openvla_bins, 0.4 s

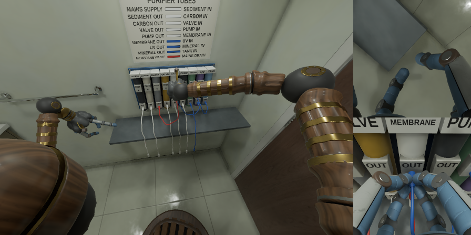R -8 -200 824, -11 -28 95, 75 60 26, 9, tips 0 -13 179, 13 1 180, -1 16 180, -15 0 180. L -532 81 789, 21 48 85, 7 86 -50, 24, tips 0 22 179, 146 0 158, 0 -22 179, -146 0 157. Base. Head 15 44. Camera 1587, 0 -72 -70

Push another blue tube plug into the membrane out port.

128 128 128 128 128 128 20 128 121 130 139 128 131 128 139 131 117 128 132 128 128 128 128 128 128 32 128 128 128 128 128 128 128 128 128 128 128 128 128 128 128 128 128
